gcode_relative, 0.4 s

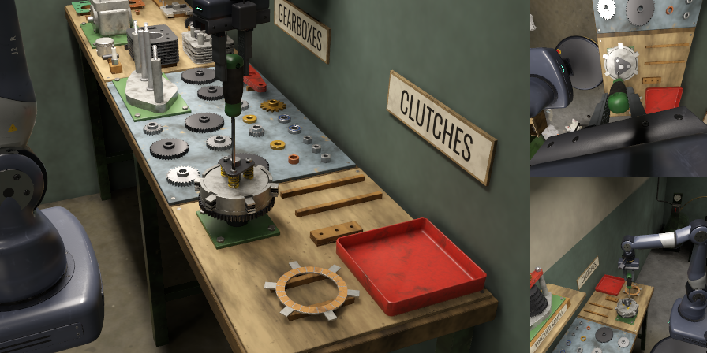R 432 82 307, -1 -1 -100, 98 22 -1, 31. Base. Camera 83 -880 715, 33 79 -51, 92 -39 0

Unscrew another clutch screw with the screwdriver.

G91 G1 X-2.4 Y0.0 Z2.1 A0.4 B0.3 C43.1 S21.3
